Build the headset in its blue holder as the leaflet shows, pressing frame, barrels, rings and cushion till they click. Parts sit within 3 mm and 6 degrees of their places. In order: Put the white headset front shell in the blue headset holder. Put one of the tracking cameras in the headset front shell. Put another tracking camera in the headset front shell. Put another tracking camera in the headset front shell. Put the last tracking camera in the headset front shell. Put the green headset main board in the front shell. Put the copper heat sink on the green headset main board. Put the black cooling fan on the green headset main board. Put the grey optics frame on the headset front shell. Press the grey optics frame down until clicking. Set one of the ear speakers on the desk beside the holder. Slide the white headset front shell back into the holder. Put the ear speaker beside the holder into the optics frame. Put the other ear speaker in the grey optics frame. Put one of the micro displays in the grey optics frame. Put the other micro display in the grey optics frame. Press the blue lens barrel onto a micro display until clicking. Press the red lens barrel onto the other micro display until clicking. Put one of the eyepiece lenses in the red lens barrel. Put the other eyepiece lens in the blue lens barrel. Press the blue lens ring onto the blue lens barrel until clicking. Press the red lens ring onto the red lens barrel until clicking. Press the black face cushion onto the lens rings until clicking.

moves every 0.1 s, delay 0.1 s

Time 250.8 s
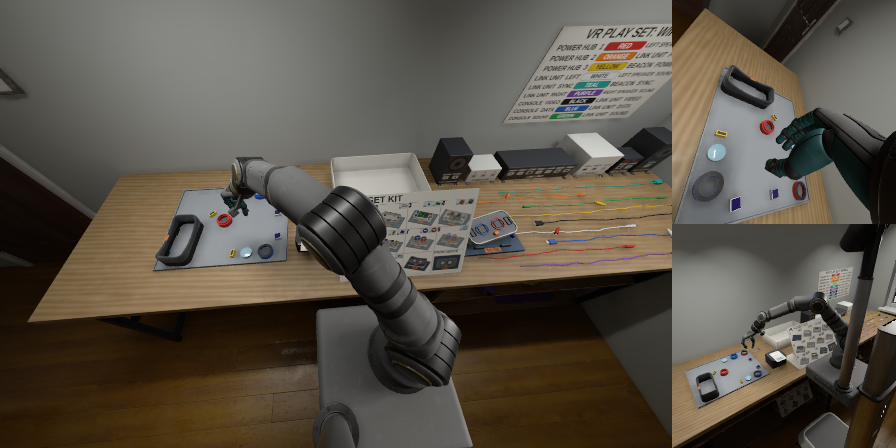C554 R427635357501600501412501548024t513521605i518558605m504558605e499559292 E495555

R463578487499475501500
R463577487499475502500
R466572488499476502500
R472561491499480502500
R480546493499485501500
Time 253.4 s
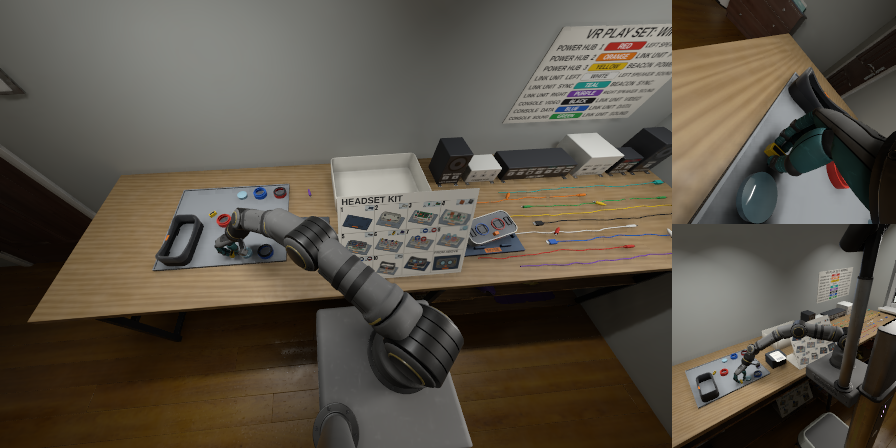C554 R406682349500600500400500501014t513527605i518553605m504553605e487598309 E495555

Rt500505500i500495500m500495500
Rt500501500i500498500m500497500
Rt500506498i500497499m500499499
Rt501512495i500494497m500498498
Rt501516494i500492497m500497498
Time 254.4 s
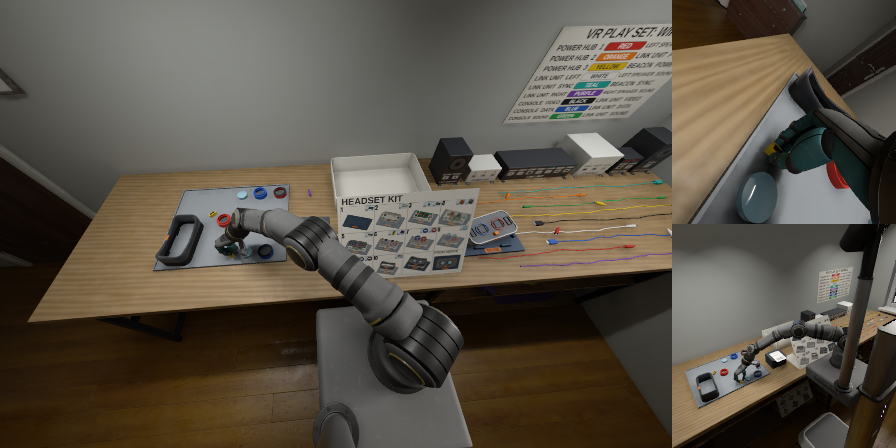C554 R406682349500600500400500501007t513531604i518550605m503551605e487598309 E495555

R501483500
R501460501
R501439500
R501423500
R503417501500501500500e507455484
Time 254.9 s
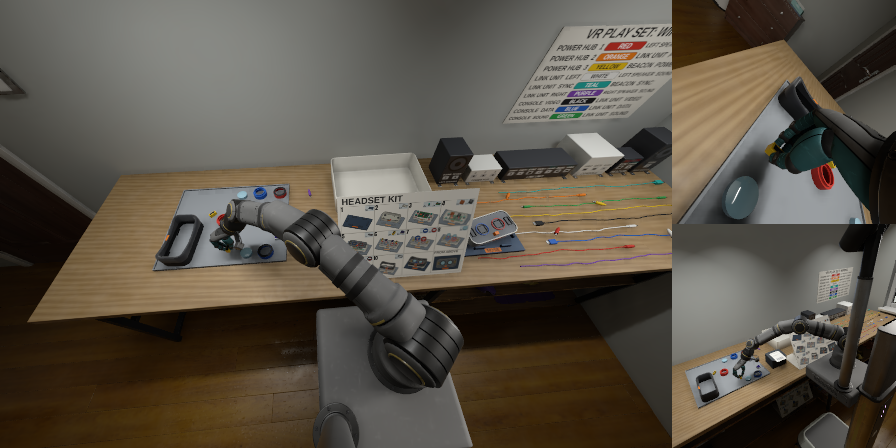C554 R406670349500600500400500501007t513530604i518550605m503550605e488591308 E495555

R511420510499503499500
R522428522499507499500
R537448537499514500500
R549468549500520500500
R557485557500524500500
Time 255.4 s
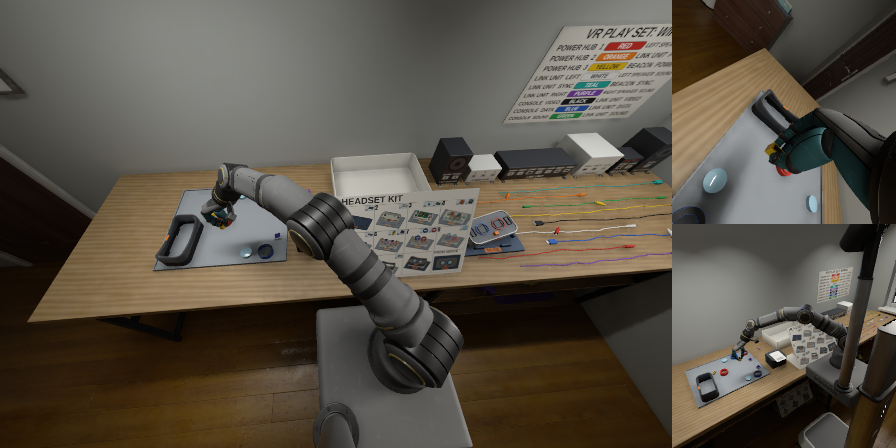C554 R413643356500600500401500510007t513530604i518550605m503550605e493576304 E495555

R560494561500526500500
R562498562500527500500
R562499563500527500500
R562499562500527500500
R563499562500527500500
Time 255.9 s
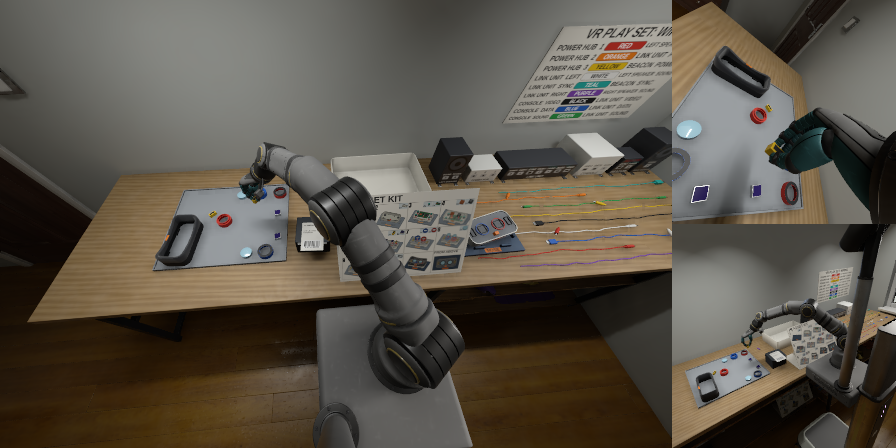C554 R436641380500600500410500544007t513530604i518550605m503550605e501570308 E495555

R566499559500527500500e510506512
R569499555500527500500e511505511
R573499547500527499500
R577499540501527499500
R581500534501526499500
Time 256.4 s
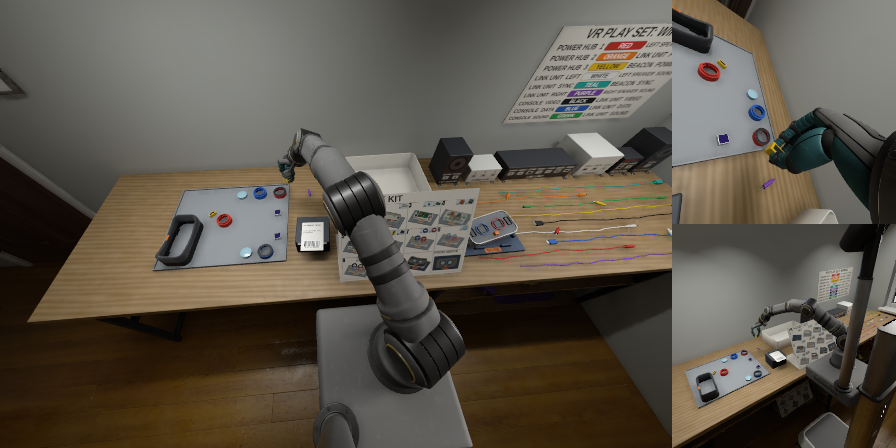C554 R462641401500600499432500573007t513530604i518550605m503550605e506572313 E495555

R583499531501526500500
R583499529500526500500
R583499528500526500500
R583500527500526500500
R584500527500526500500
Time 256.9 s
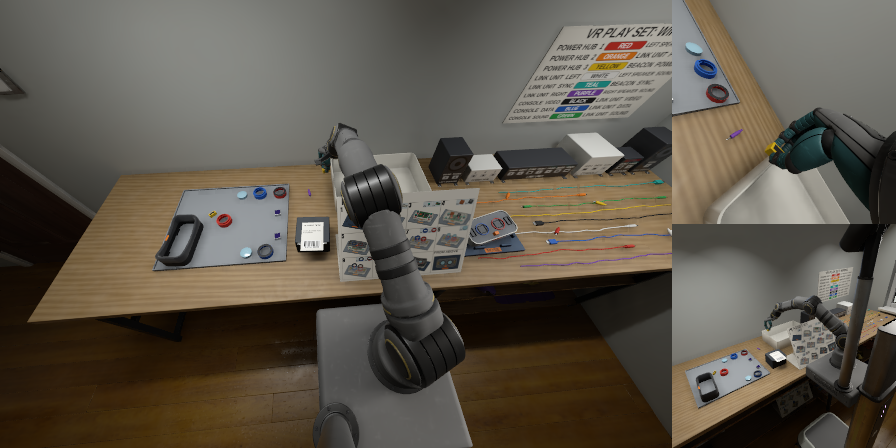C554 R493641413500600500461500592007t513530604i518550605m503550605e513570315 E495555

R584499526500526500500
R585499522500526499500
R586500514500526499500e513509510
R587499507501526499500
R587500499501526500500
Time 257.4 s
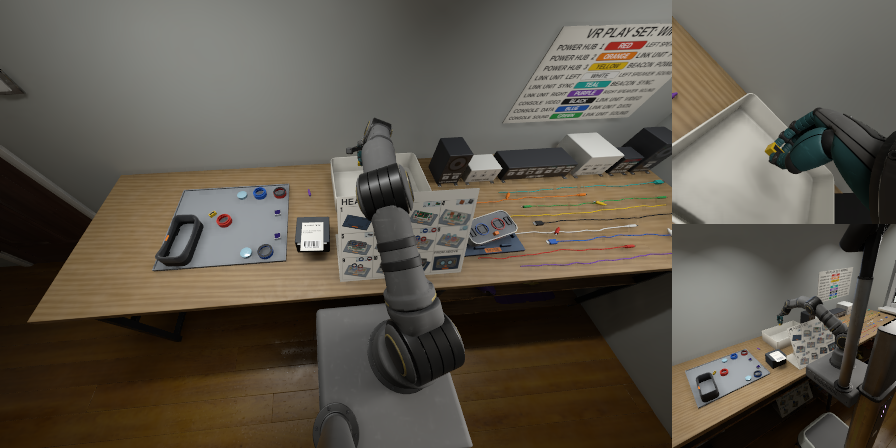C554 R526641421500600499495501600007t513530604i518550605m503550605e520574320 E495555

R587499493501526500500
R587499489500526500500
R586499488500526500500
R587500488500526500500
R587500488500526499500
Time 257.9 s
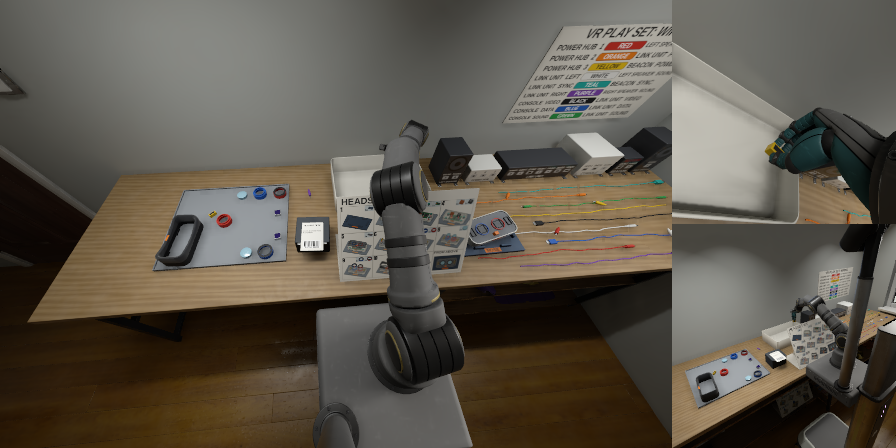C554 R560641418499600500530500595007t513530604i518550605m503550605e526574321 E495555

R587500487500526499500
R586500485500525499500
R584500479500525500500e525517509
R582501473500526500500
R579501465500526500500
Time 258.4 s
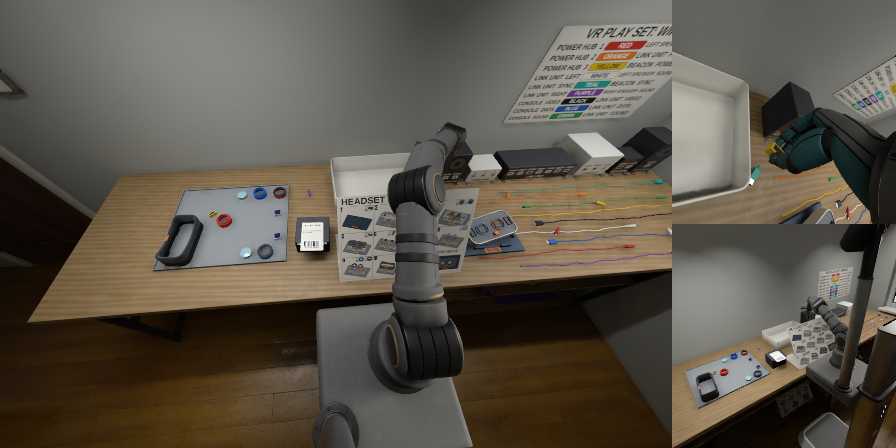C554 R593641412500600500560500580007t513530604i518550605m503550605e536579325 E495555

R576502459500526499500
R573503454500526499500
R572503451500526499500
R572503450500526500500
R572503450500526500500
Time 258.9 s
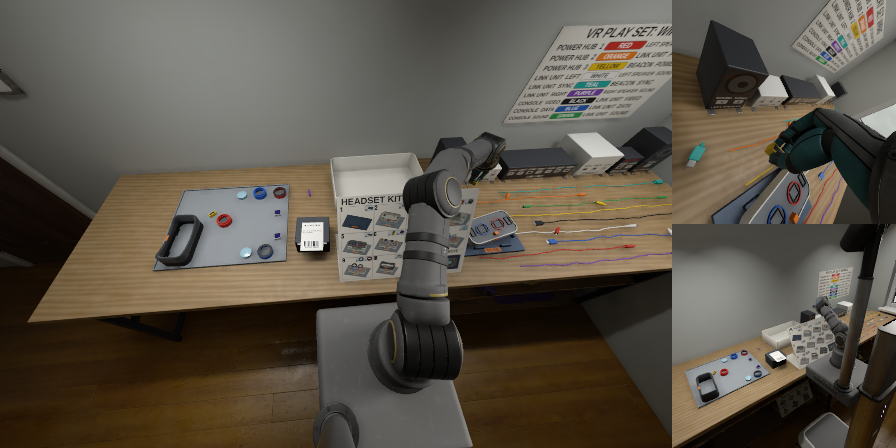C554 R622642395500600500584500554007t513530604i518550605m503550605e545582325 E495555

R572503450500526500500
R568503453500525499500
R549503465500518499500
R528502479
hold
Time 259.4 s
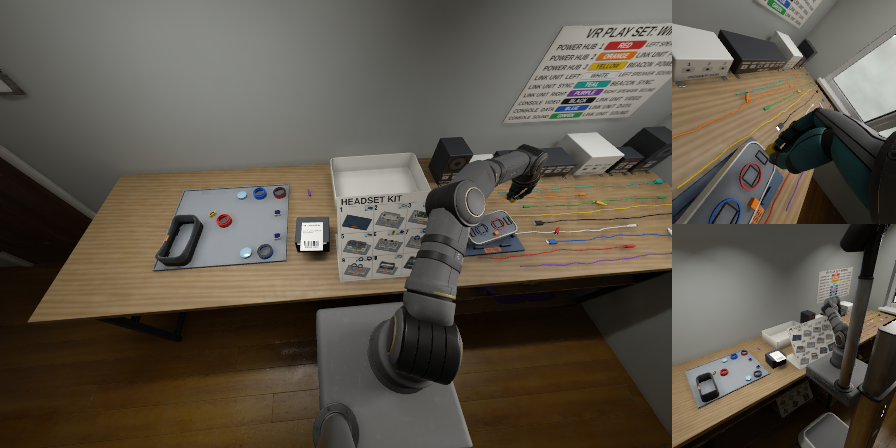C554 R647643378500600500597500525007t513530604i518550605m503550605e557587324 E495555

R503500497500502500500
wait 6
R499499500
Rt501512496m501495498
hold
hold
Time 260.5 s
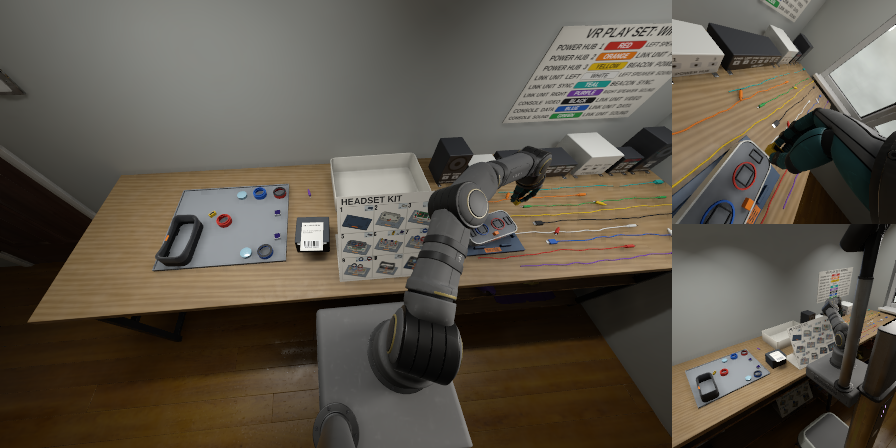C554 R648643377500600500597500523007t513530604i518550605m503550605e559588324 E495555

R517512489500506500500
R532527479500510500500
R534550477500510500500
R525564483
R512564491500503500500
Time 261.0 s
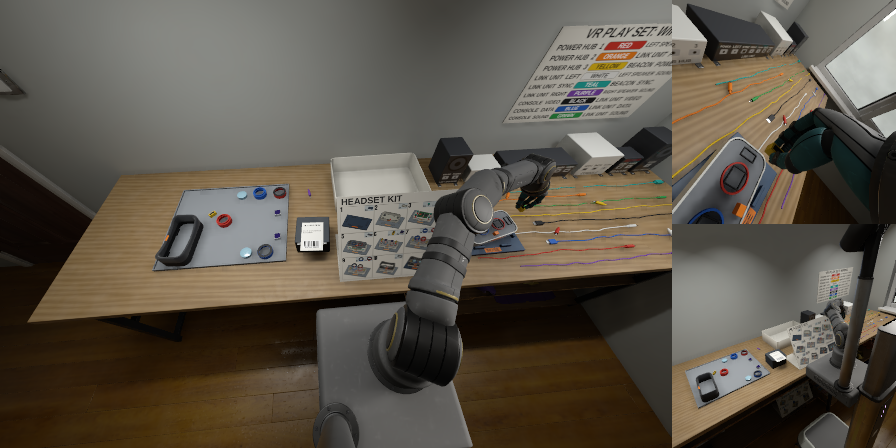C554 R655650372500600500599500516007t513530604i518550605m504550605e564593323 E495555

R504554496
R501537498
R500523500
hold
R500507500
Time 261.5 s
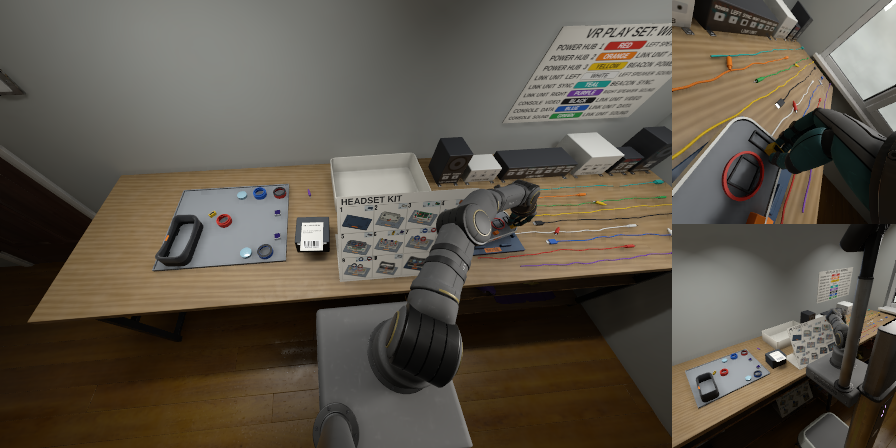C554 R658669370500600500599500513007t513530604i518550605m504550605e568604322 E495555

hold
hold
hold
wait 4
R499501500
R499498500
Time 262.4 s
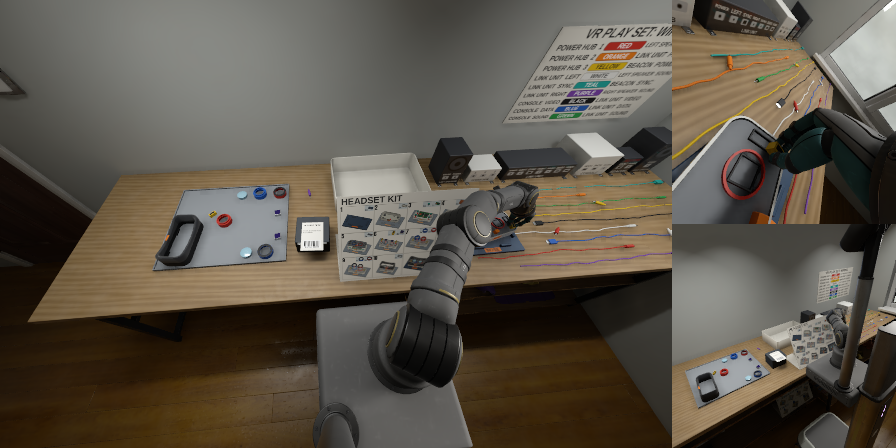C554 R658670370500600500599500513007t513530604i518550605m504550605e569604322 E495555

R499495500
R499493501500499500500
R499493506500495500500
R498495512500491500500
R498497516500488500500
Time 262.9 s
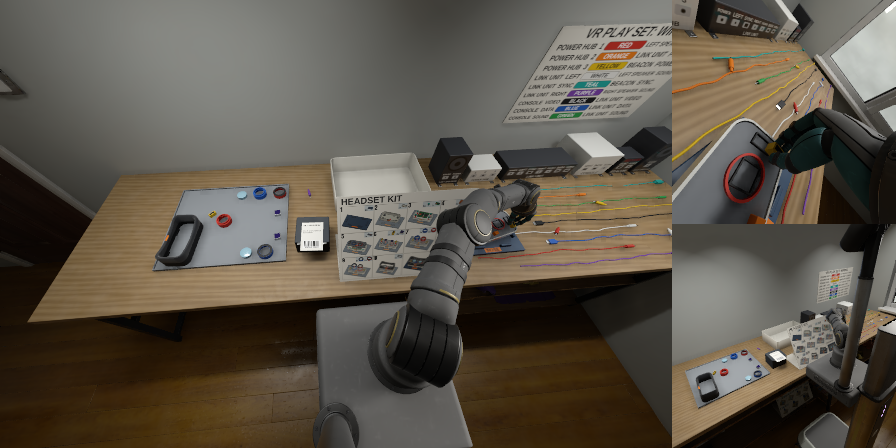C554 R658668371500600500599500515007t513530604i518550605m504550605e568603322 E495555

R498498517500487500500
R499499513500490500500
hold
hold
hold
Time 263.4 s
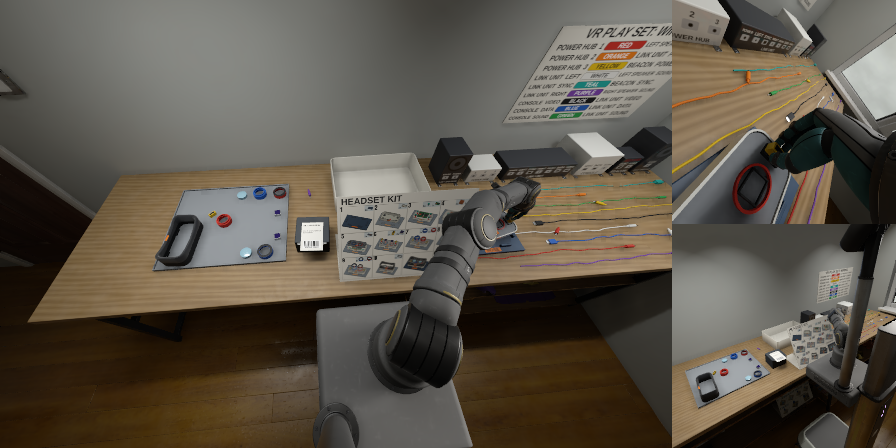C554 R658667376500600500596500528007t513530604i518550605m504550605e571604321 E495555

hold
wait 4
R497493484498495498500e484480508
R492487466496490497500
R488484449494486496500
R483491435493483495500t502512496
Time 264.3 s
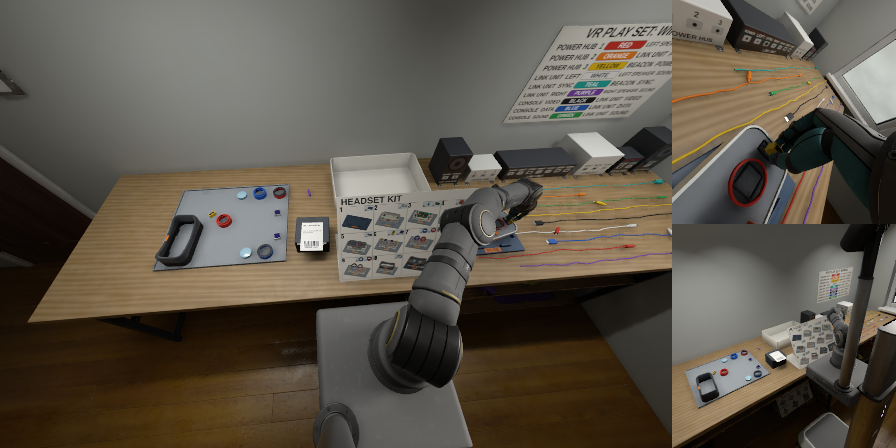C554 R657666372501600499595499533007t513530604i518550605m504550605e568599322 E495555

R479502426491481495500
R477519426490480494500
R478531431490480494500
R482535448493485495500
R488532467496490497500
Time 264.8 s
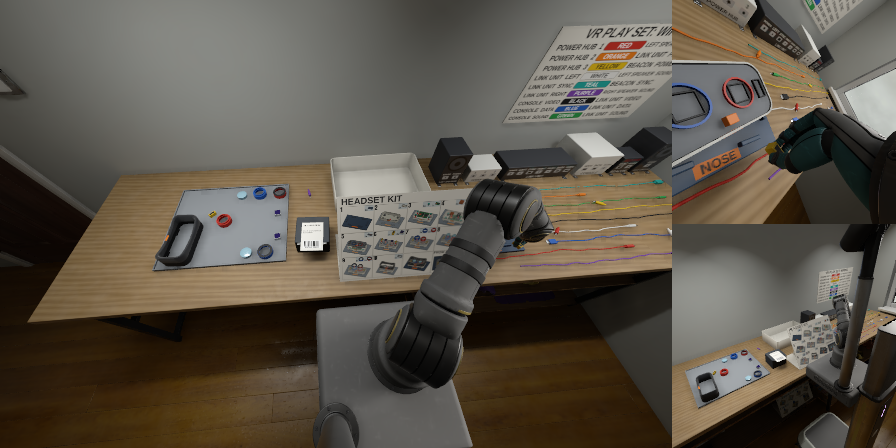C554 R651669345510599490584497554007t513530604i518550605m504550605e569573310 E495555

R492525484
R496518494
R498511498
hold
R500502500500500500500
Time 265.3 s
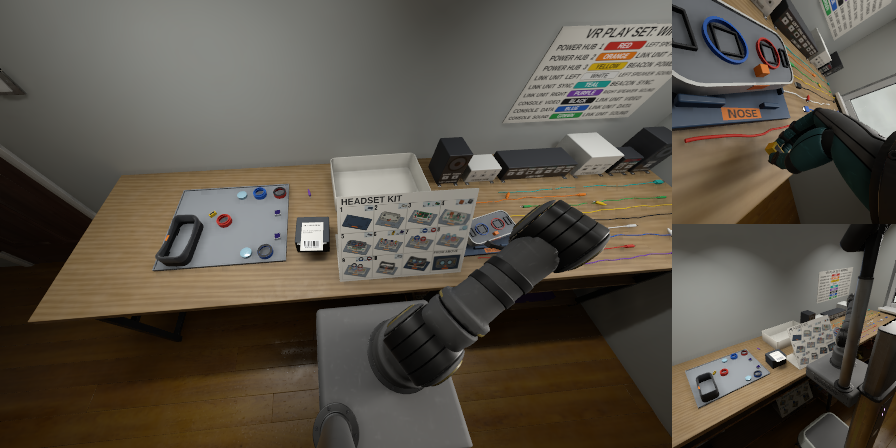C554 R647678337513598488579497561007t513530604i518550605m504550605e580572296 E495555

hold
hold
R500501500
R500502500
R500504500
R500505501
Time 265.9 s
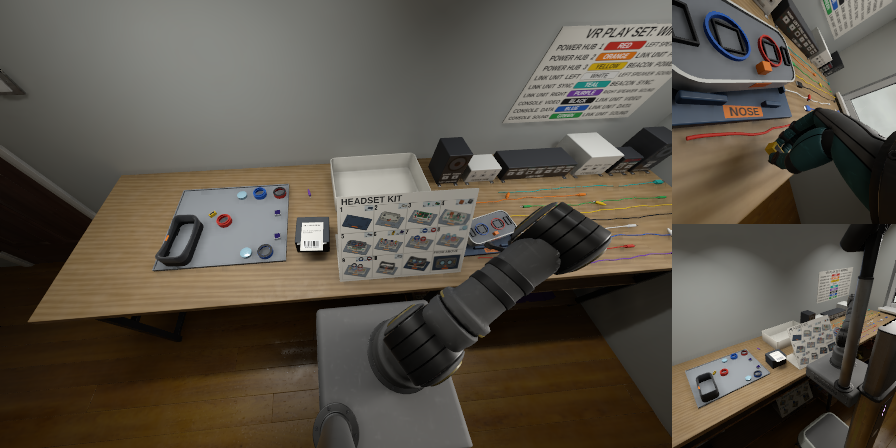C554 R648679336513598488579497561007t513530604i518550605m504550605e581573296 E495555

R500505501
R500506501
R500506500
R500506500
R500506500
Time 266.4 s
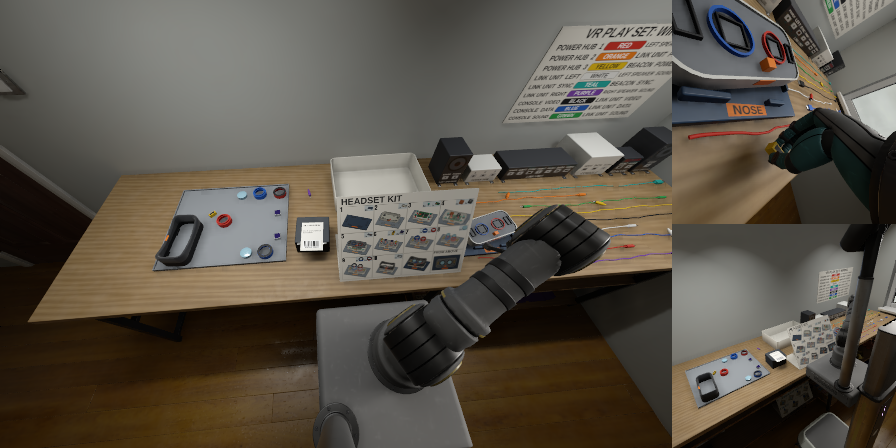C554 R648682337513598488579497561007t513530604i518550605m504550605e582574296 E495555

R500505501
R500506501
R500506501
R500505501
R500503500500500499500
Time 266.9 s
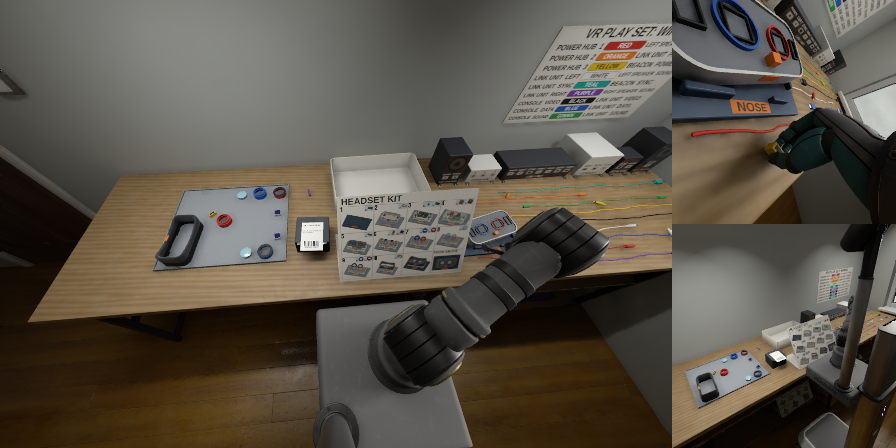C554 R648684337513598488579497561007t513530604i518550605m504550605e583576296 E495555

hold
R500501500
hold
hold
Rt501507498i500494498m500497499
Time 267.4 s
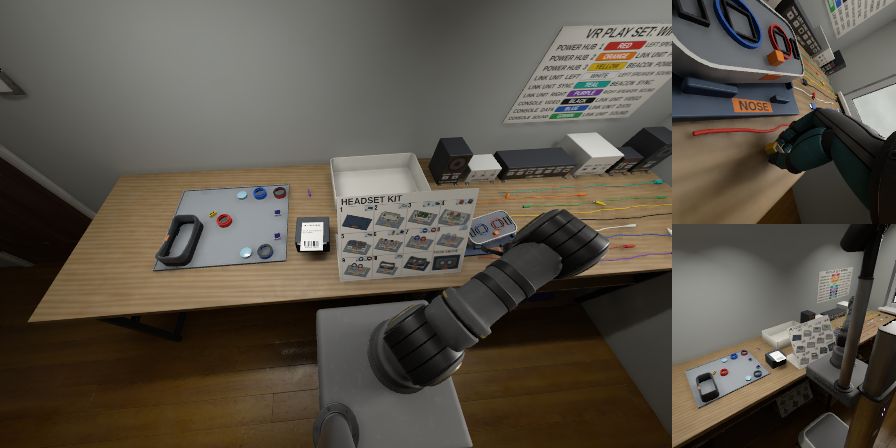C554 R648685337514598488579496561007t513530604i518550605m504550605e584577296 E495555

R500500500t500501500i500499500m500499500
R500499500t500499500i500501500m500501500
Rt500499500i500502500m500502500
R500498500t500498500i500502500m500502500
R500496500t500498500i500503500m500503500
R500492500t500492500i500507500m500507500
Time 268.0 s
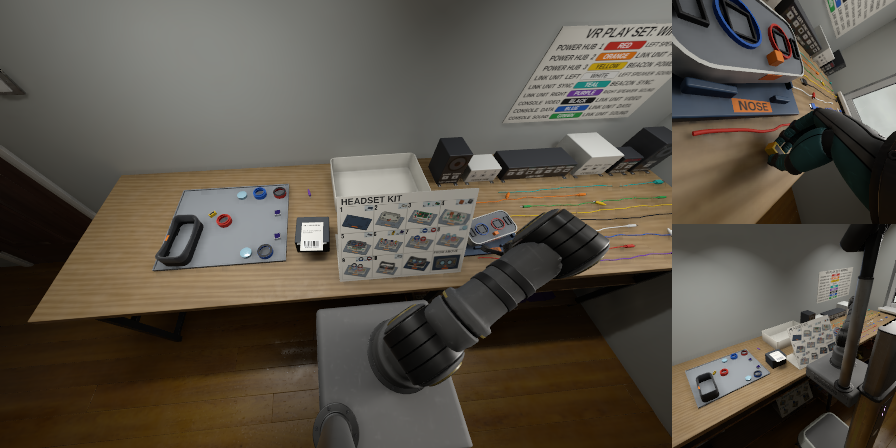C554 R648684337514598488579496561012t513528605i518552605m504552605e584576296 E495555

R499486501t500487500i500512500m500512500
R499467504t500483500i500516500m500516500
R497448508500498500500t500482500i500517500m500518500
R496441514501488501500t500482500i500518500m500518500
R493446520503476501500t500482499i500518499m499518500
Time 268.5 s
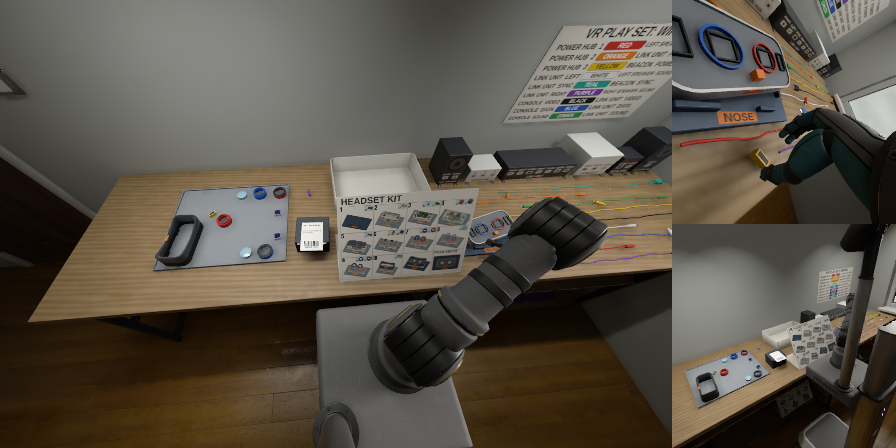C554 R648673338514598488578496562053t513508605i518573606m504573605e579571297 E495555

R492457526504466501500t500482497i500517497m499518498
R492465532505460501500t500482494i500516493m500518494
R492473537505457501500t497486494i500512494m500513494
R492481540506456501500m500507496
R492491539506455502500t499496498
